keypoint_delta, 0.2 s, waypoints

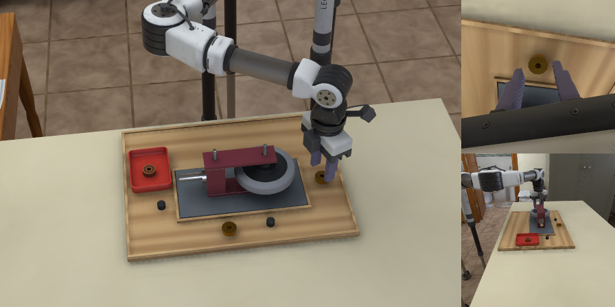R 177 1176 1072, 0 100 0, 49 0 -87, 40. Base. Camera 1227, -1 73 69, 100 1 0

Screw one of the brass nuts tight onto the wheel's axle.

R500512500 B500500500
